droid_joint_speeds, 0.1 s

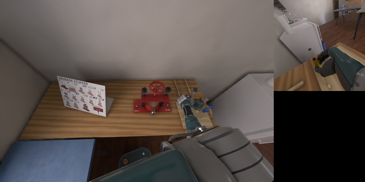R joints 1 26 17 59 -38 -68 166, 325 -664 85, 38 -67 -63, -88 -48 -2, 12, tips 15 33 124, 24 60 126, 6 59 125, -10 40 61, -21 39 55. Torso joints 900. Base. Camera 119 -29 840, 53 -18 -83, -33 -94 0

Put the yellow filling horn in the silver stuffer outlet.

[-0.19, 0.01, 0.13, 0.52, 0.14, -0.24, -0.30, 1.00, 0.000, 0.000, 0.000, 0.000, 0.000, 0.000, 0.000, 0.000, 0.000, 0.001, 0.004, -0.009, 0.000, 0.000, 0.000, 0.000, 0.000, 0.000, 0.00]
